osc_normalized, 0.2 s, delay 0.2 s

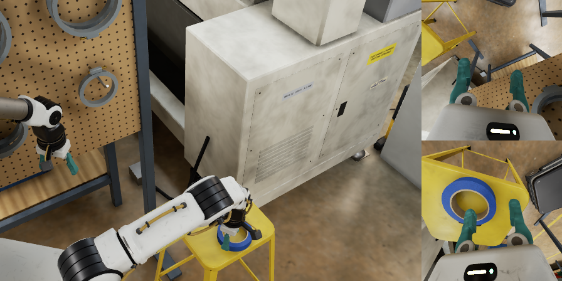R 453 -425 711, 0 1 -100, -97 26 0, 58. L 399 49 968, 0 0 -100, 0 100 0, 72. Camera -383 -459 1945, 70 9 -71, 18 -98 5

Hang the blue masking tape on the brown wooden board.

[0.003, 0.000, -0.132, 0.000, 0.000, 0.000, -0.61, 0.000, 0.000, 0.000, 0.000, 0.000, 0.000, -1.00]
